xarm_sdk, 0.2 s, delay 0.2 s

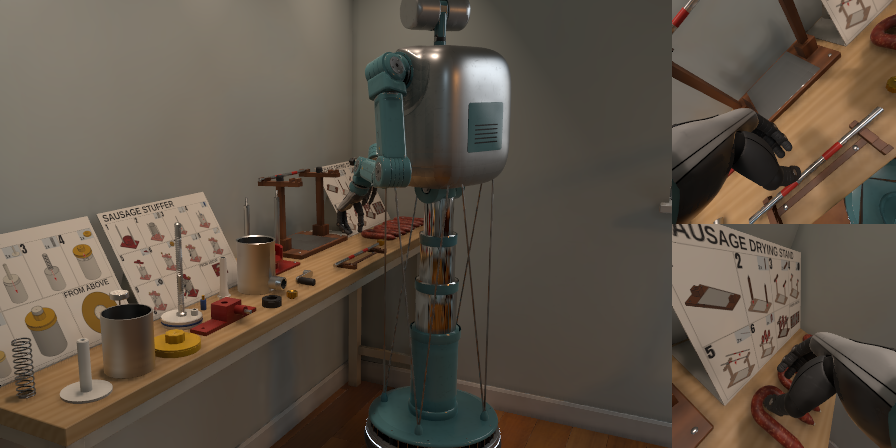R 439 -101 946, 21 17 -96, 49 -87 -4, 38, tips 15 20 124, 21 73 125, 4 73 125. L 233 162 902, -23 -10 -97, -92 -29 25, 25, tips 15 -27 124, 21 -67 125, 4 -67 125. Base. Camera -1378 1735 1376, 72 -67 -20, -68 -73 0
right.set_servo_cartesian([439.0, -101.2, 945.7, -177.5, -15.5, 28.7])
right.set_gripper_position(336)
right.move_thumb(14.7, 20.1, 124.4)
right.move_index(21.0, 72.8, 125.1)
right.move_middle(4.1, 73.2, 125.2)
left.set_servo_cartesian([233.4, 161.7, 901.7, 165.5, -1.1, -72.0])
left.set_gripper_position(219)
left.move_thumb(15.1, -27.2, 124.1)
left.move_index(21.0, -67.1, 125.5)
left.move_middle(4.1, -66.6, 125.3)
base.move(0.0, 0.0, 0.0)

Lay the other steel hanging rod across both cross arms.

right.set_servo_cartesian([394.8, -107.6, 878.4, -180.1, -21.9, 22.0])
right.set_gripper_position(337)
right.move_thumb(14.8, 19.7, 124.6)
left.set_servo_cartesian([222.0, 156.9, 869.1, 166.0, -0.1, -70.6])
left.set_gripper_position(217)
left.move_thumb(15.2, -26.9, 124.1)
left.move_index(21.1, -67.4, 125.0)
left.move_middle(4.1, -66.2, 125.0)
